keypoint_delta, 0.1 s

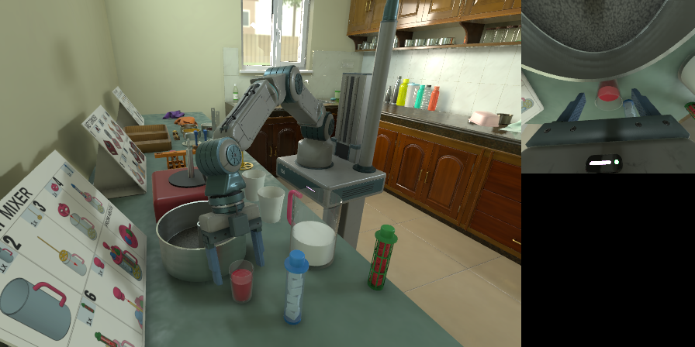R -37 379 429, 18 94 -28, 83 1 55, 85. Base. Camera 447, 1 38 93, 100 -1 0

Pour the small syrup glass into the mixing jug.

R503524495501500499501500499 B500500500
